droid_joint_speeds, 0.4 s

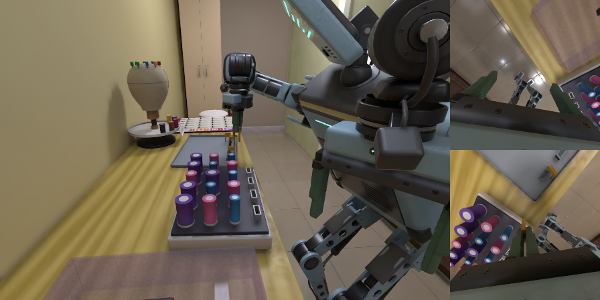R joints 146 60 -86 131 -69 97 -51, 382 -239 180, 6 3 -100, -83 -56 -7, 7. L joints 18 125 32 119 126 -85 70, 404 331 219, 0 0 -100, 47 -88 0, 110. Torso joints 313. Base. Camera 619 498 414, -23 -90 -38, -97 26 -2

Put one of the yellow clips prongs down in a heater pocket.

[0.05, -0.75, -0.08, -0.16, -0.10, -0.29, 1.21, 1.00, 0.00, 0.00, 0.00, 0.00, 0.00, 0.00, 0.00, 0.00, 0.000, 0.000, 0.000, 0.000]
